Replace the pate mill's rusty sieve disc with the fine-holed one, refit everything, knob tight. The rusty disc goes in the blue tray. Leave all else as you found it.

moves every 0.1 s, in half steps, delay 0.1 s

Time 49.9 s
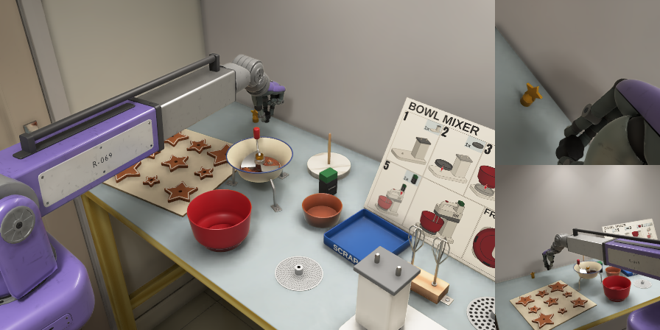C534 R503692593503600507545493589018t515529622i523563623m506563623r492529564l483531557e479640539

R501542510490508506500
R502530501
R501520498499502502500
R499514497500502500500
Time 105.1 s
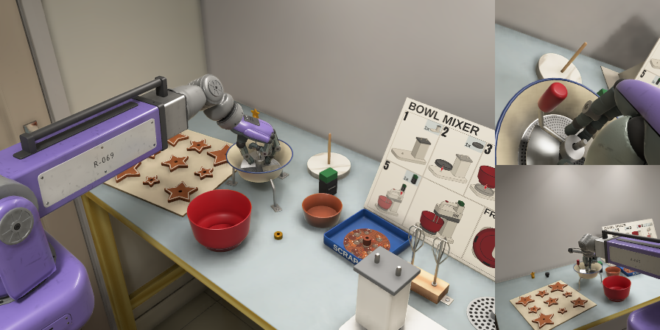C534 R498685528502600502599498514027t515525622i524567623m506568623r493529565l483531557e456633498

R499452497t500501500m500501500l499501507
R499440497r500501503l500500503
R500446496r500501503l501500505
R500462496r500501503l501501506
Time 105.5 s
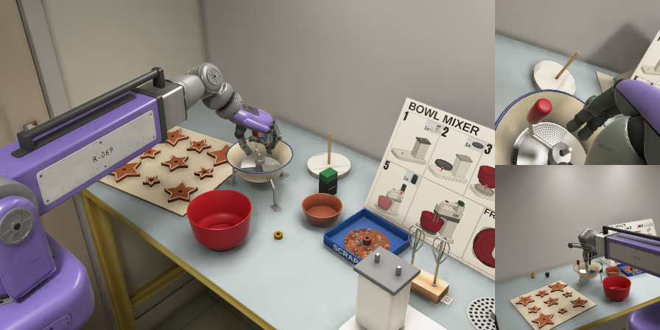C534 R498675528502600502599498514033t515523622i524572623m506571623r492530572l482531565e456624498

R499480497r499501503l500502505
Rr499501503l500501502
Rl500501501
Rr500500501
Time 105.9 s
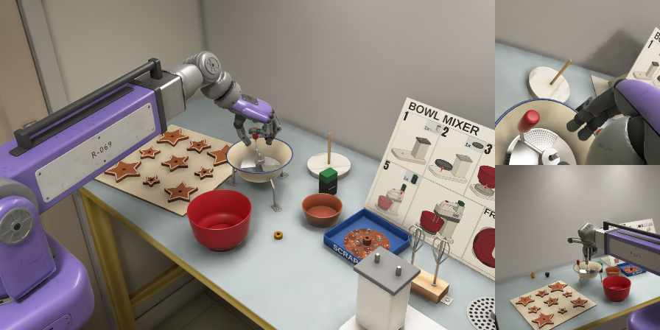C534 R498672527502600502599498514033t515523622i524572623m506571623r491532578l481532570e456622498

hold
Rt500499500i500501500m500499500
Rt499492502i498510501m499493497l501500501
Rt499481502i496521499m499480488
Rt500473501i496527496m499471475
Rt501475498i495522495m500476472
Rt501484498i495512496m501485477
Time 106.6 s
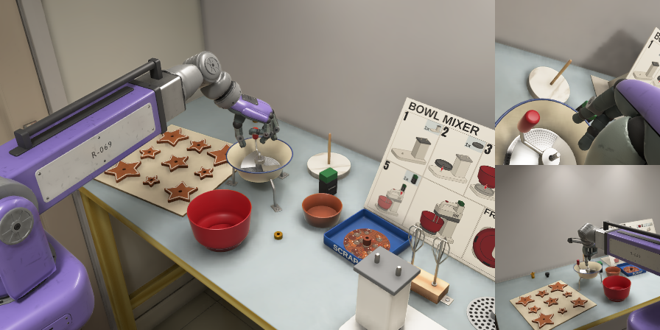C534 R498672527502600502599498514050t514506624i521591622m505551611r491532578l482532571e456622498

hold
Rm501497494
hold
R502492497500498500500t500503500i500497501
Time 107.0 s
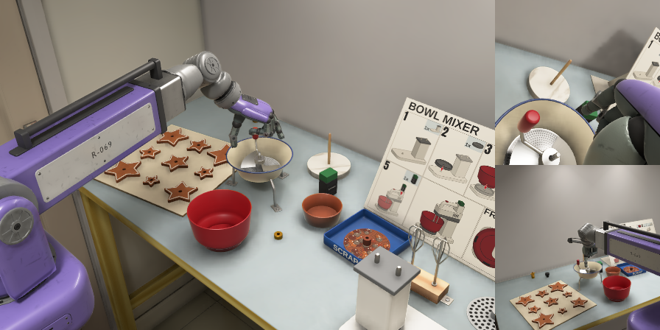C534 R498672527502600502599498514064t515491622i516603618m506536588r491532578l482532571e456622498

R500478496500494500500t500507500i500494502
R503462490500490500500t500510500i500491503
R509448480500482500500t499510500i499490503
R521450466500474500500t499510496i499490498
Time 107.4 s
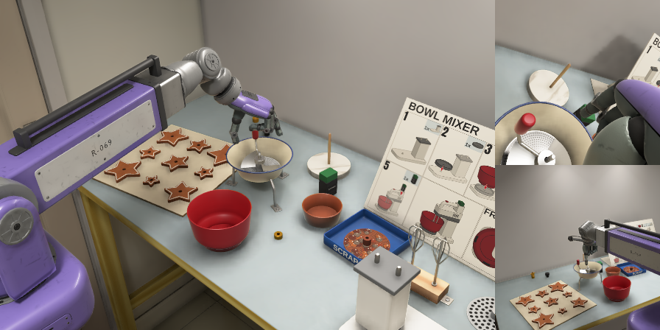C534 R498668527502600502598498518055t515497622i516598620m506536587r491532578l482532571e456619496

R538468452500466500500t500511489i500492494
R553496438498456499500t500510487i500492488
R560522426498442499500t501508489i501491486
R550542418498434499500t501508493i501490490
